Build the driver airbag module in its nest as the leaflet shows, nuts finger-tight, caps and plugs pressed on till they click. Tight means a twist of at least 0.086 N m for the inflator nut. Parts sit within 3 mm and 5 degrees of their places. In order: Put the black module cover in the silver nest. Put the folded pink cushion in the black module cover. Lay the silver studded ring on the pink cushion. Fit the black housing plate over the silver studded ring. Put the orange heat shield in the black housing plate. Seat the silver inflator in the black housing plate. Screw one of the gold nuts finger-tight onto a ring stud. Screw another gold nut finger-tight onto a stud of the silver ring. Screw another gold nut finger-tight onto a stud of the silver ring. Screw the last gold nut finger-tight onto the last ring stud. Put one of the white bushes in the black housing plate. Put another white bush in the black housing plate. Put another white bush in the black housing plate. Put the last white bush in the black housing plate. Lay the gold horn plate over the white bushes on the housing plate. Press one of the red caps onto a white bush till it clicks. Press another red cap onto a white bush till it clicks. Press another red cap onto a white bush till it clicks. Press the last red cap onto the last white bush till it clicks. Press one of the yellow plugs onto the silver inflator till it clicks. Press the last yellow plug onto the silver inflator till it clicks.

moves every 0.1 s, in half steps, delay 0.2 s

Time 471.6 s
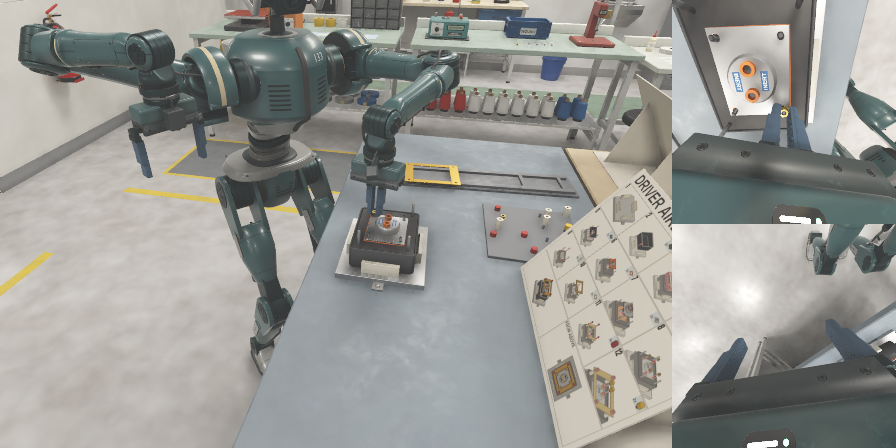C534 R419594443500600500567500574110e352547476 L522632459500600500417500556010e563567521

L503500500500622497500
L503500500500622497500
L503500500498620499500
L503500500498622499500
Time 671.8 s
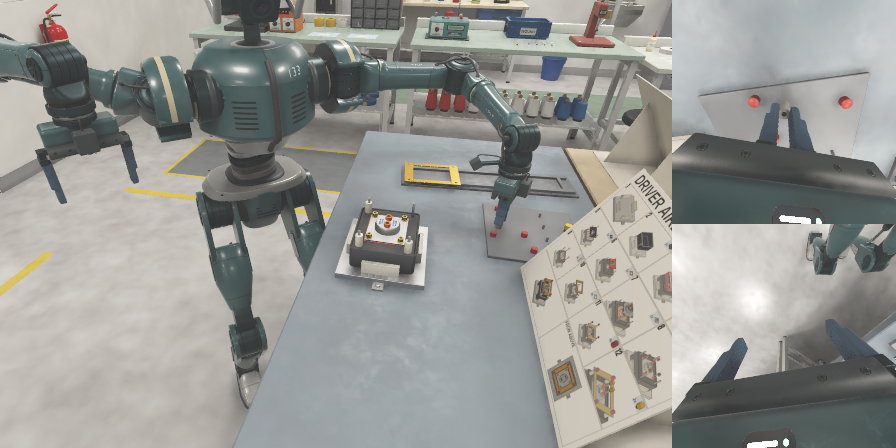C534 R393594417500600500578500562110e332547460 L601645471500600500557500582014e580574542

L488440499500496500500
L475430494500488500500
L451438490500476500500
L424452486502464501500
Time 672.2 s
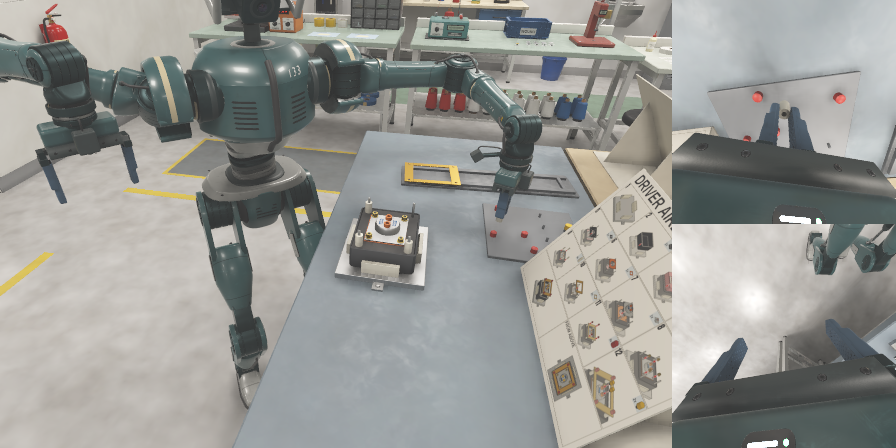C534 R393594417500600500578500562110e332547460 L600638471500600500556500583014e580573543

L401460482502454501500
L384462477499446502500
L378462476499442502500
L378462476500442503500e503480458
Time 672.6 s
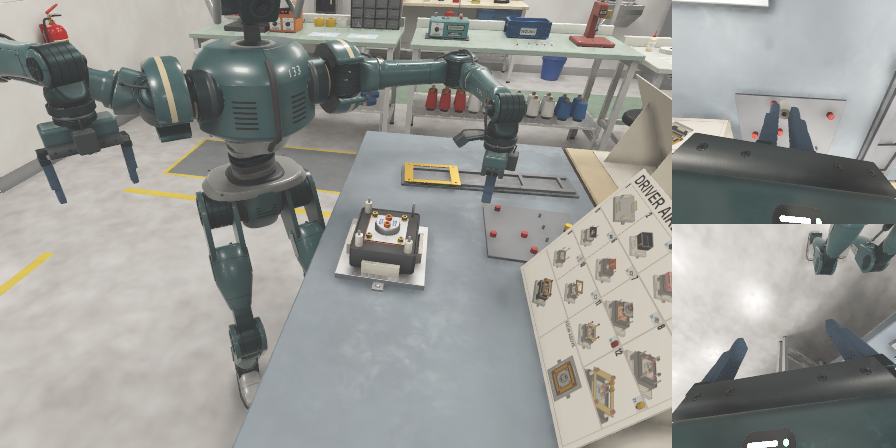C534 R393594417500600500578500562110e332547460 L585627468500600500535500594014e580571543

L382462476500446503500e501476450
L391466478499450502500e500476448
L408478482499456502500e497480449
L430490485500466503500
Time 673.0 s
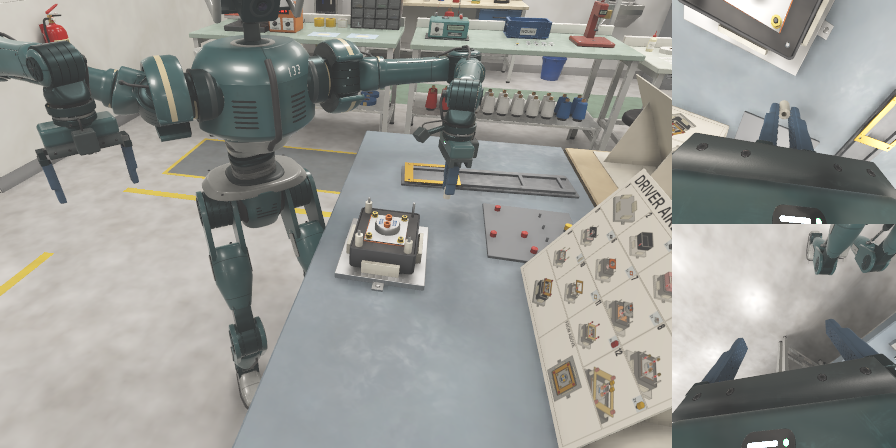C534 R393594417500600500578500562110e332546460 L560619463500600500495500600014e581567536

L459508493500480503500
L482518497500492500500
L496516499
hold
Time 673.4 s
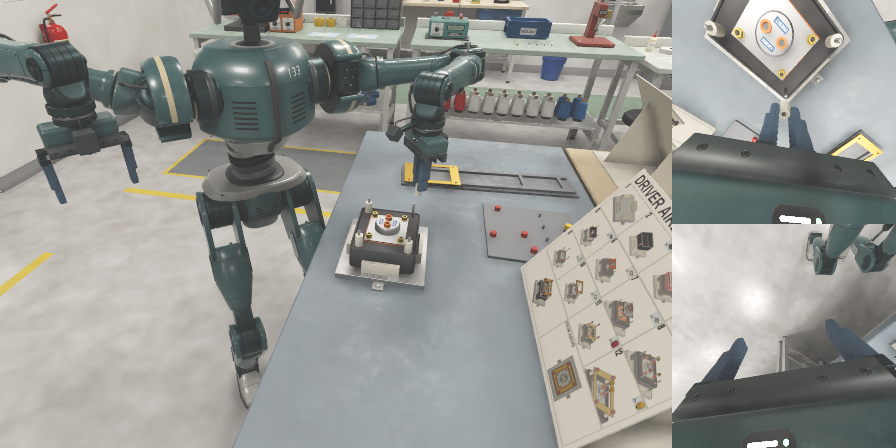C534 R393594417500600500578500562110e332547460 L545616460500600500471500596014e580564527

hold
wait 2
L500508500
L498516499
L498518499
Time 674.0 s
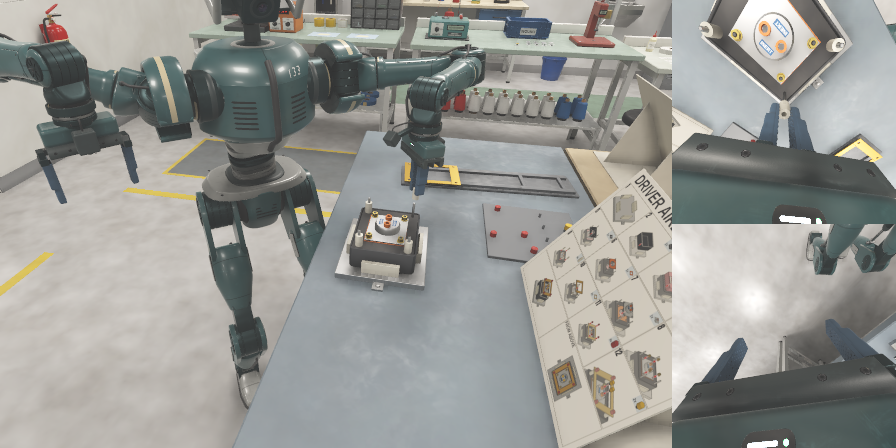C534 R393594417500600500578500562110e332547460 L545619460500600500470500595014e580565527

L498516499
L500512500
L500510500
L500506500
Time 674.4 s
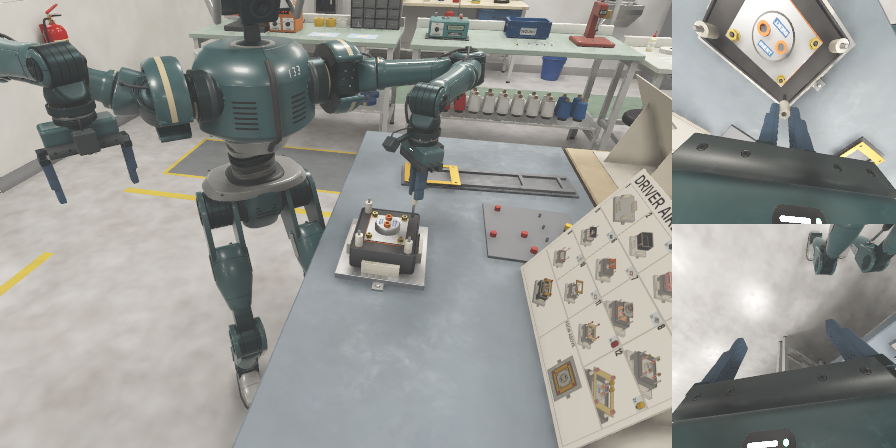C534 R393594417500600500578500562110e332547460 L544622460500600500470500595014e580566526

hold
hold
L500510500
L500522500
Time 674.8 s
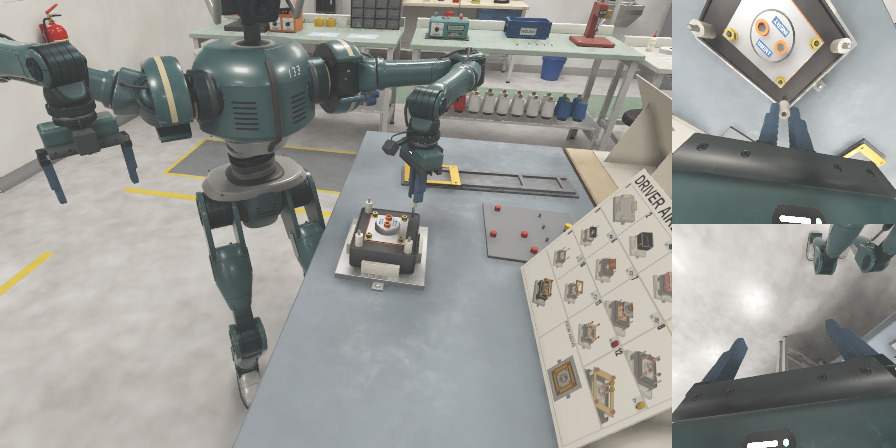C534 R393594417500600500578500562110e332547460 L544623460500600500470500595014e580567526

L500530500500498500500
L500532500
L500526500
L498520499
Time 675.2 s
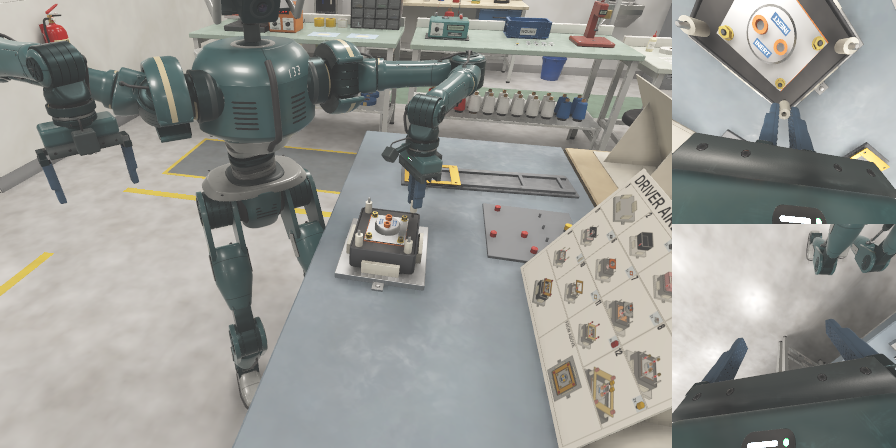C534 R393594417500600500578500562110e332547460 L544627460500600500470500595014e580568526

hold
hold
hold
L500500500500500500510
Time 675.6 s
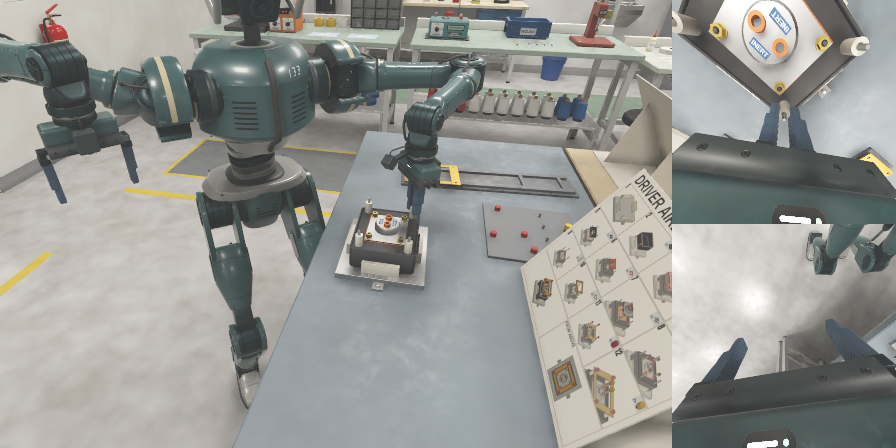C534 R393594417500600500578500562110e332547460 L544631460500600500470500595014e580570526

hold
hold
hold
hold
hold
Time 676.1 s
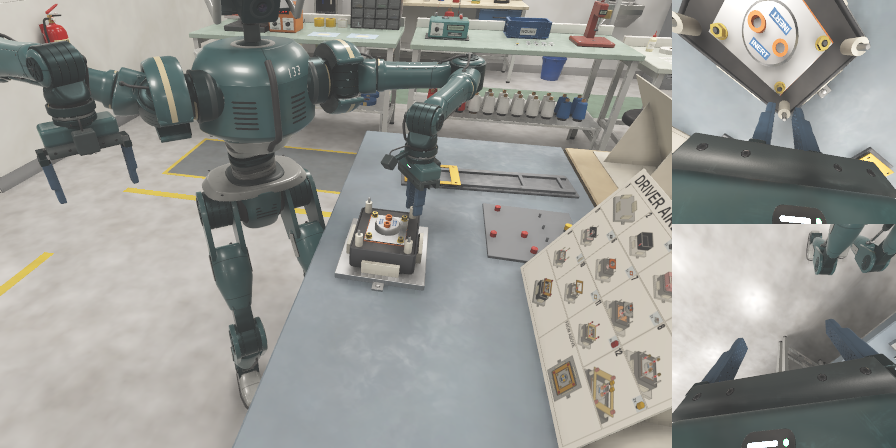C534 R393594417500600500578500562110e332547460 L544631460500600500470500595024e580570526

L500490500
L500478500
L500466500
L500460500
L500466500
L500476500
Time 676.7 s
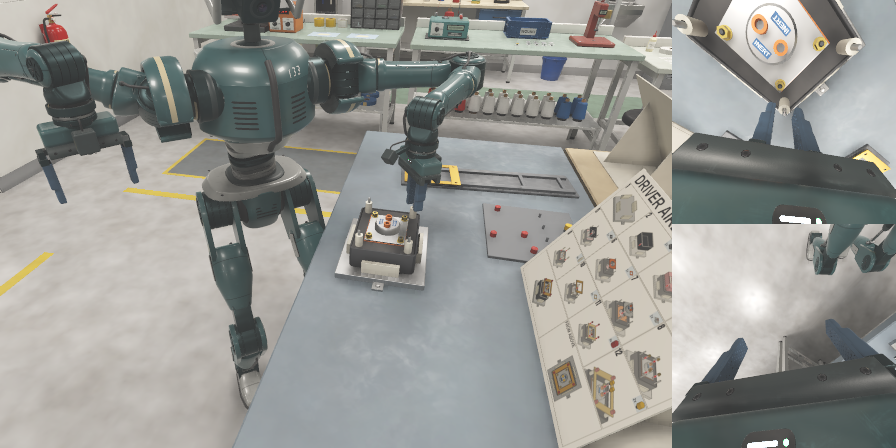C534 R393594417500600500578500562110e332547460 L544627460500600500469500595024e580568526

hold
hold
L500500500
hold
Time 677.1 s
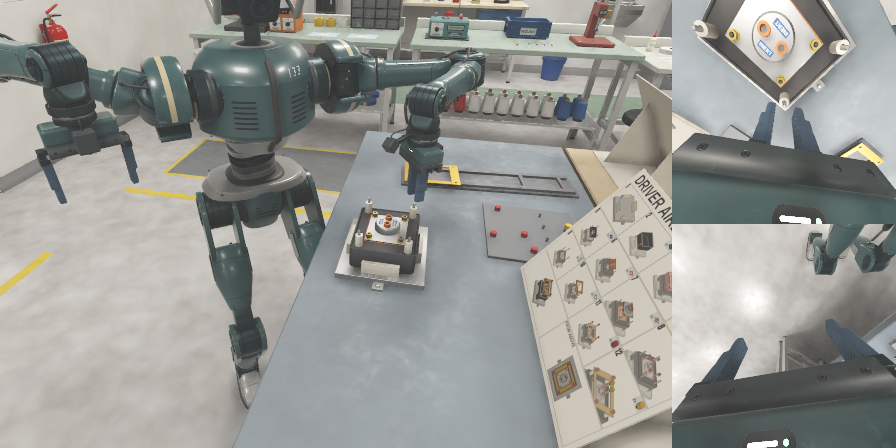C534 R393594417500600500578500562110e332547460 L544622460500600500469500595024e580567526

L500500503500500500540
L507500515500494500540
L518500534500488500540
L534500563500474500540
L547502589500464500535
L559506605500456500500
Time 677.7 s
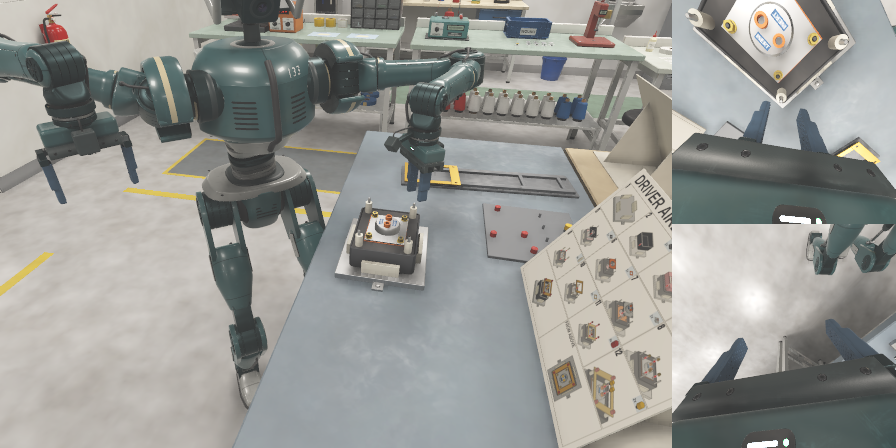C534 R393594417500600500578500562110e332547460 L546622463500600500466500594043e581567530

L562510610500454500500
L561516611500452500500
L557522613500452500500
L555528614502452501500e428530623
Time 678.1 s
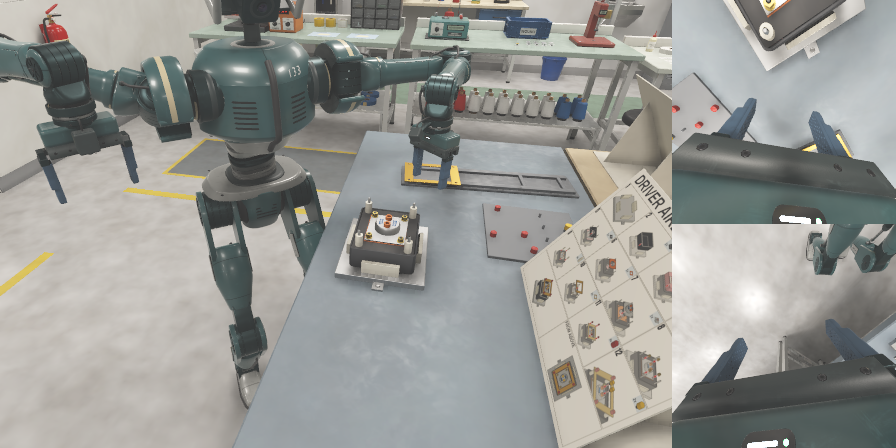C534 R393594417500600500578500562110e332547460 L557623484500600500440500580078e577571556

L547532614502454501500
L541534616501452498500
L531534617501454498500
L519530613503456500500e401518582
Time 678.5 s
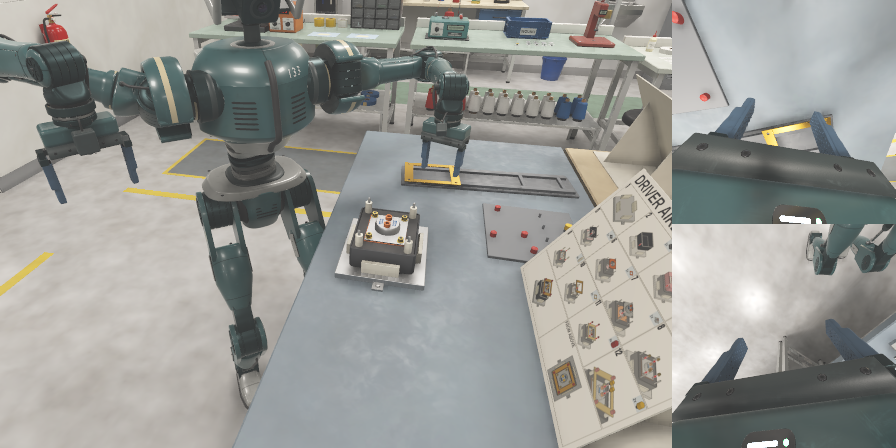C534 R393594417500600500578500562110e332547460 L568628507499600499416500555078e563577583

L509524606502460501500e404516564
L501520586500466500500e414512550
L496518565501476498500e434506532
L496522537501486498500e465500515
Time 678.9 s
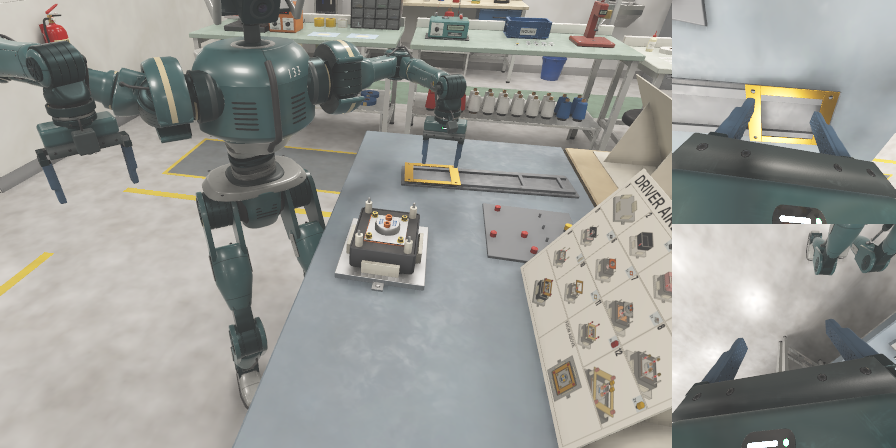C534 R393594417500600500578500562110e332547460 L573634531500600499403500526078e542581600

L500524514e490496503
L500516503e501500498
Le501500498
L500500500
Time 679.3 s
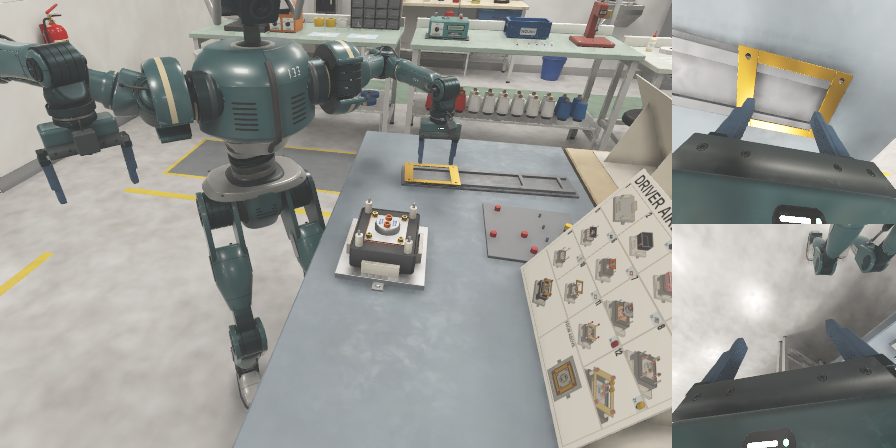C534 R393594417500600500578500562110e332547460 L572638540500600500401500514078e533581604

hold
hold
L496510499
L491520499
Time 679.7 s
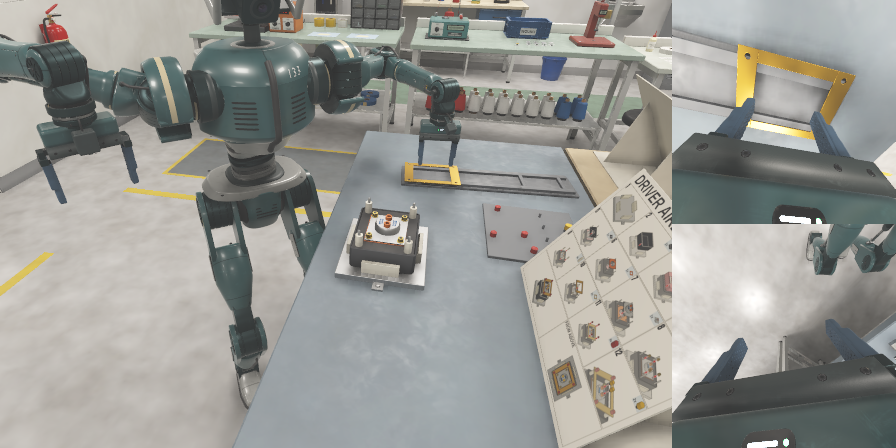C534 R393594417500600500578500562110e332547460 L572640540500600500401500514078e533581604

L491528499
L494530498500502500500
L496526499e502504497
L499520502e500510497
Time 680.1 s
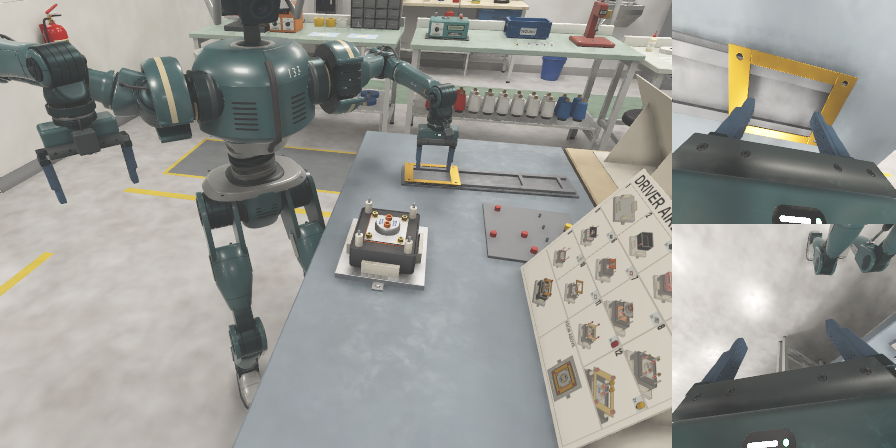C534 R393594417500600500578500562110e332547460 L570644540500600500401500514078e533581605

L500510500e498508499
L500504500e501500498
hold
hold
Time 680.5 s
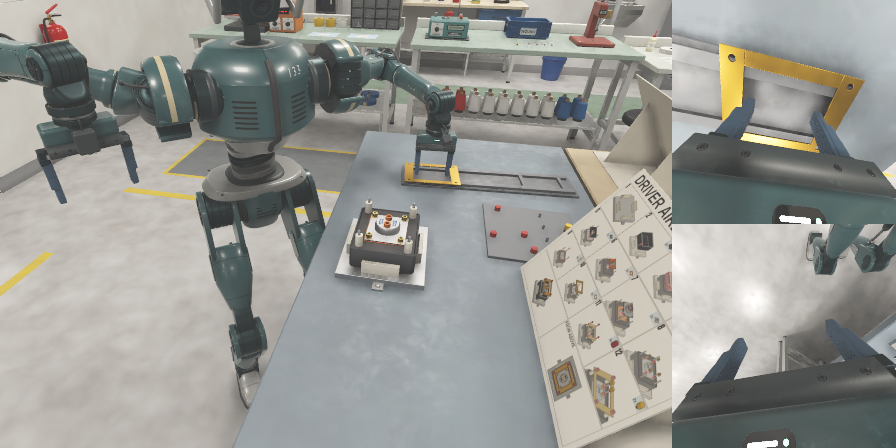C534 R393594417500600500578500562110e332546460 L570647540500600500401500515078e533582604

hold
L500500500500500500515
hold
hold
hold
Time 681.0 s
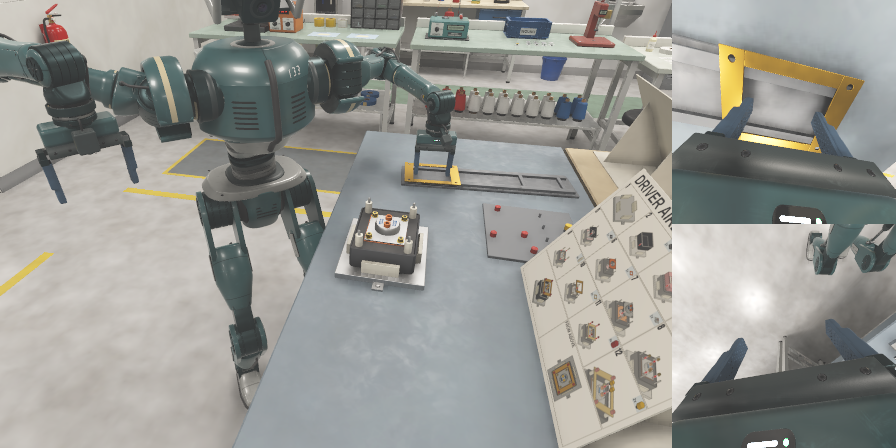C534 R393594417500600500578500562110e332547460 L570647540500600500401500515086e533582604

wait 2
L500484500
L501466498
L505448486500494500500
L507444469500486500500e533502484
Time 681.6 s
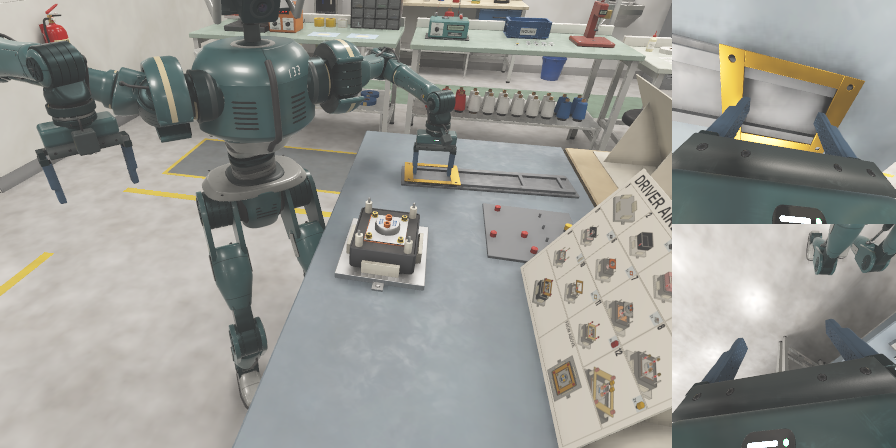C534 R393594417500600500578500562110e332547460 L570647540500600500401500515090e533581604

L512452440500476500500e562504470
L514464417500466500500e587500453
L505466396500456500500e603494433
L490464385500448500500
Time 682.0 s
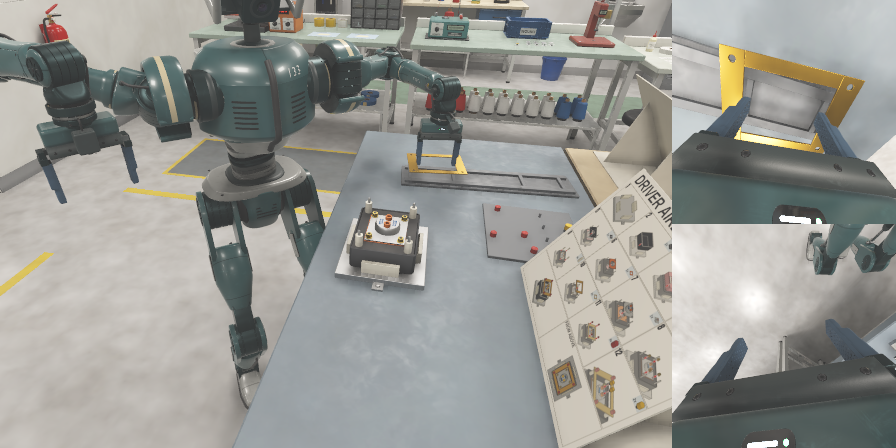C534 R393594417500600500578500562110e332547460 L572636533500600500400500505090e540581601

L473462381498444499500
L458464385498444499500
L443468389498446499500
L434470393497446500500
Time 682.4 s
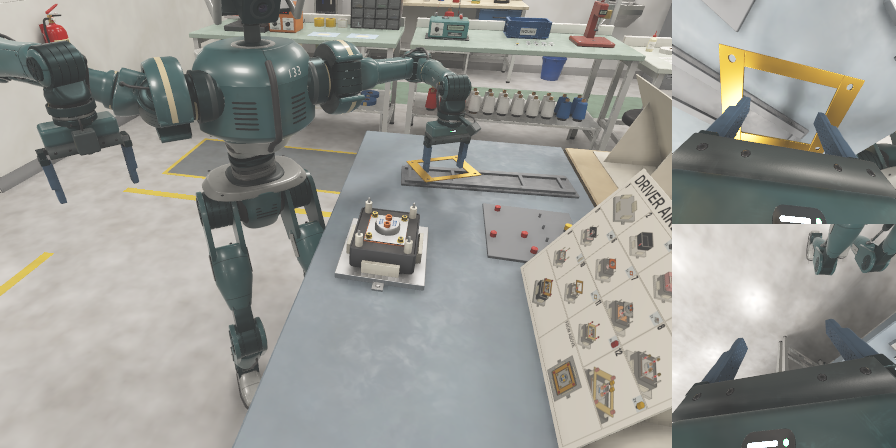C534 R393594417500600500578500562110e332547460 L570629511500600501405501470090e561578585

L426474397497446500500
L422478402499448502500e545462370
L418480404499450502500
L418480404500452500500
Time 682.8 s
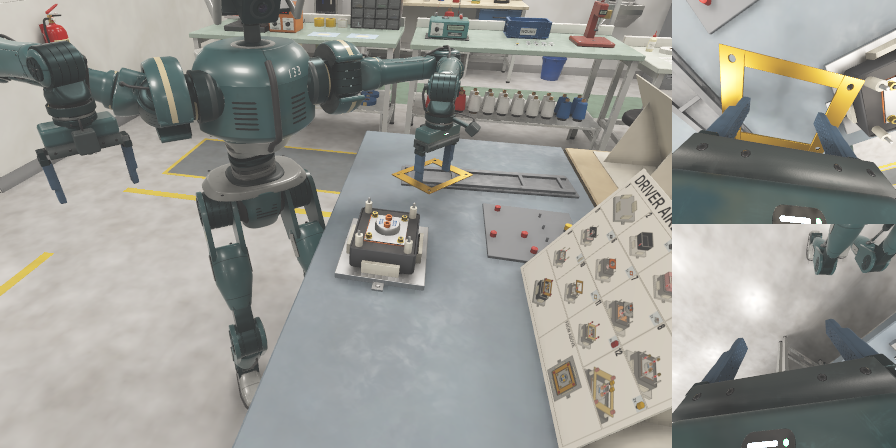C534 R393594417500600500578500562110e332547460 L557623488501600500423501436090e576572561

L414480406500454500500
L414478406499456502500
L417476413499460502500e476464371
L425476418499466502500
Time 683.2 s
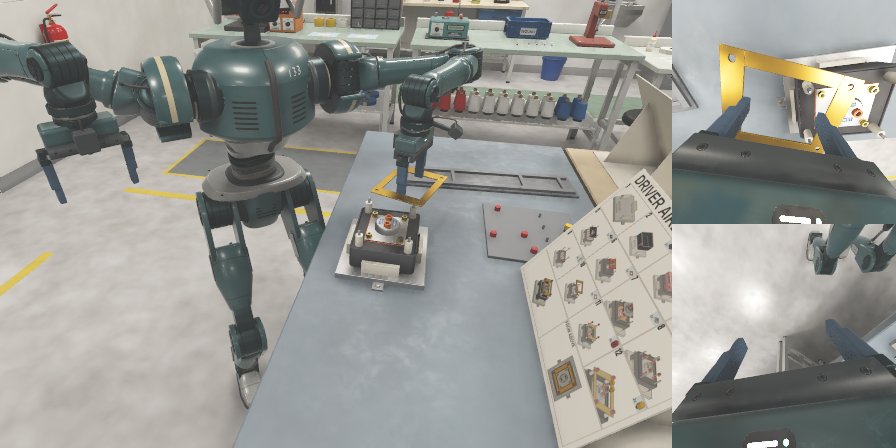C534 R393594417500600500578500562110e332547460 L540619468501600502450502414090e580564531

L439482433497474500500
L453494448497480500500
L475510470500488500500
L489518488
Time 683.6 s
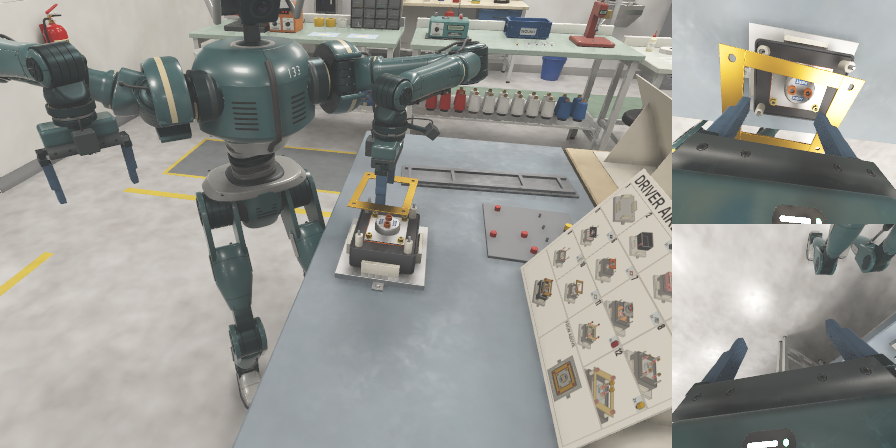C534 R393594417500600500578500562110e332547460 L525615452501600502473502404090e575558507

L498514499
hold
hold
hold
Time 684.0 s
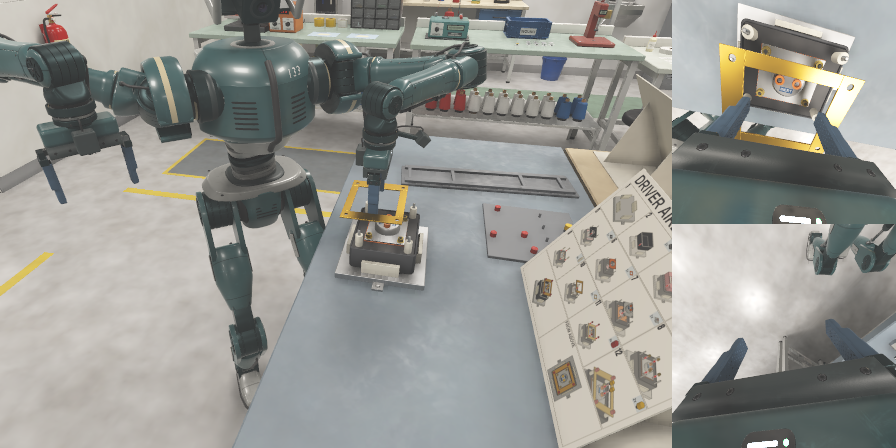C534 R393594417500600500578500562110e332547460 L521618448501600502478502402090e572559501

hold
L510506497
L521514495
L531524495
L533528494
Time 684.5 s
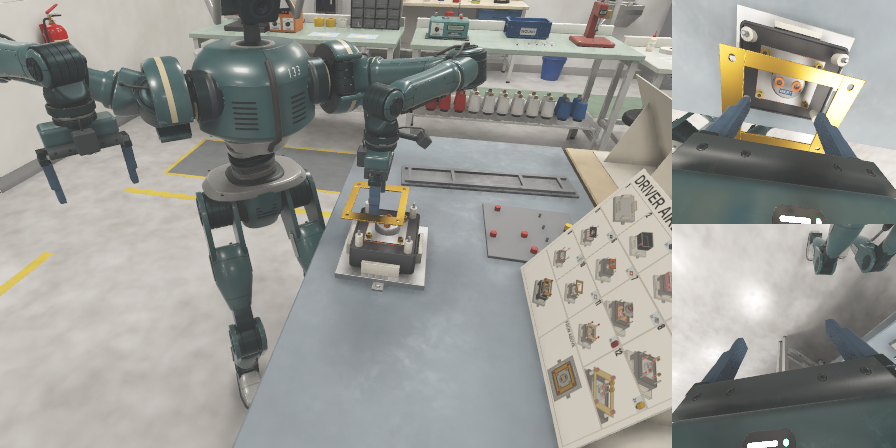C534 R393594417500600500578500562110e332547460 L522618448501600502478502402090e573559502

L525526496
L512520496
L503516500
L500512500
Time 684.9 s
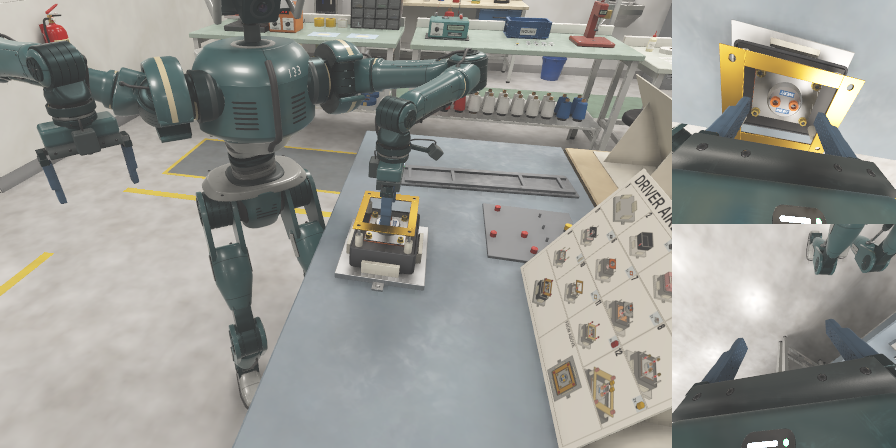C534 R393594417500600500578500562110e332547460 L528624446501600502478502403090e574562504

L500508500
L500506500
L500504500
hold
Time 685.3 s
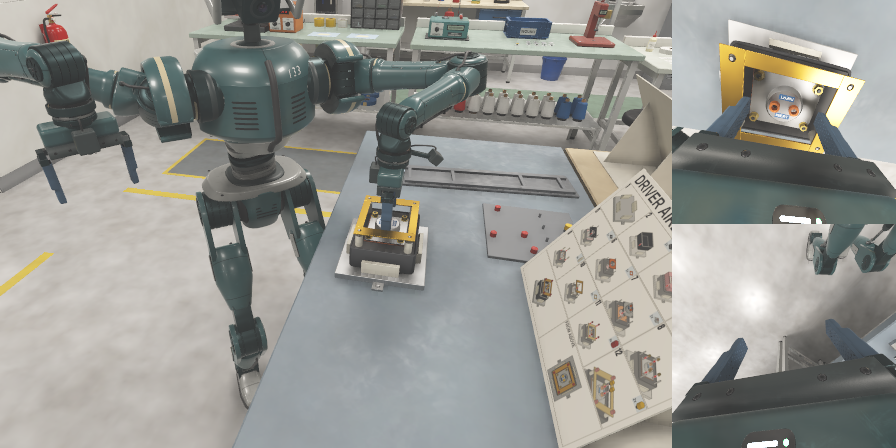C534 R393594417500600500578500562110e332547460 L528627446501600502478502402090e575564504

hold
hold
L500504500499498502500
L498508499
L500508500
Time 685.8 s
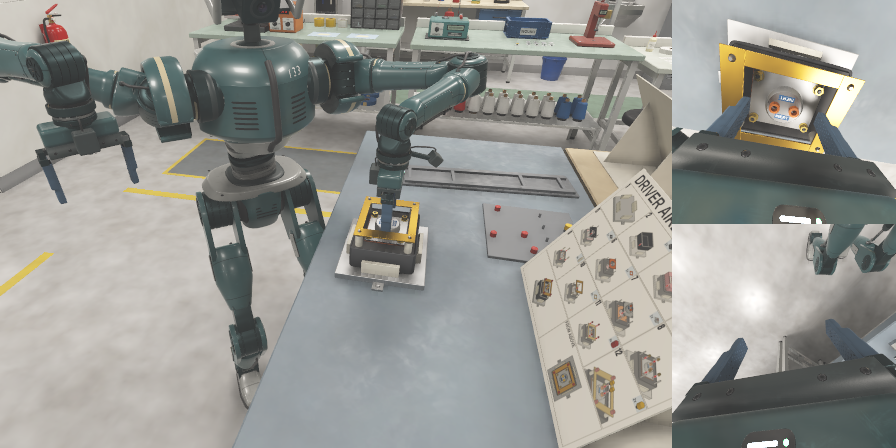C534 R393594417500600500578500562110e332547460 L528628446501600502478502402090e575564504

hold
hold
L501500498500500500490
hold
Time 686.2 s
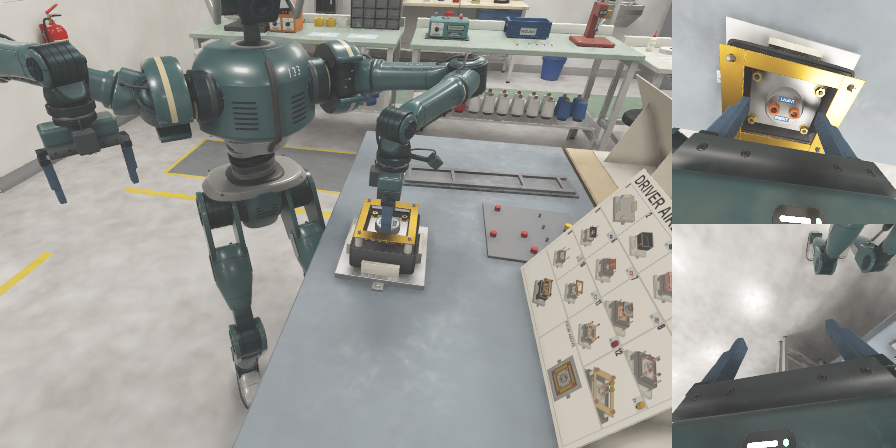C534 R393594417500600500578500562110e332547460 L528629446500600501479501402090e575565504

hold
hold
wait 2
L499484502
L499468502
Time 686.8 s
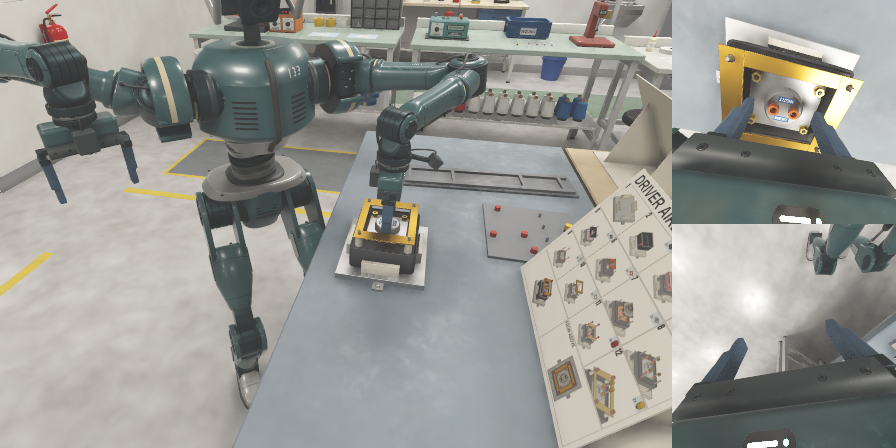C534 R393594417500600500578500562110e332547460 L528629446500600501479501402080e575565504

L500462500
L500470500
L500482500
hold
